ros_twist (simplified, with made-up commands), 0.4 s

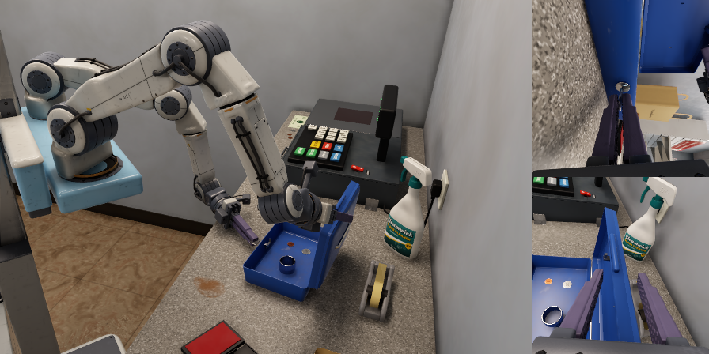R 719 -501 1128, 82 22 -52, 36 -92 17, 46. L 640 -281 945, 5 -99 -15, 12 -15 98, 5. Camera 124 -1077 1677, 49 72 -49, 84 -55 4

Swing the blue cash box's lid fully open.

right_twist: {linear: {x: 0.034, y: -0.053, z: -0.016}, angular: {x: 0.21, y: 0.09, z: -0.03}}
right_gripper: {position: 0.046}
left_twist: {linear: {x: 0.000, y: 0.000, z: 0.000}, angular: {x: 0.00, y: 0.00, z: 0.00}}
left_gripper: {position: 0.000}
